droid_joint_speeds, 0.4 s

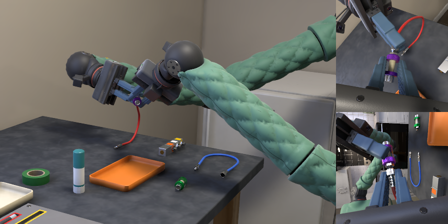R joints 61 9 -35 58 -63 106 0, 893 42 1010, -59 77 -23, 34 -2 -94, 12. L joints 50 28 -32 98 -107 74 -67, 897 87 1014, 35 -72 -60, -82 8 -57, 21. Torso joints 628. Camera 1172 1430 1352, -25 -93 -26, -97 25 4

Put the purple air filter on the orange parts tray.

[-0.02, 0.36, -0.26, 0.93, -1.10, -0.75, -1.12, 1.00, 0.00, 0.00, 0.00, 0.00, 0.00, 0.00, 0.00, 1.00, 0.000]
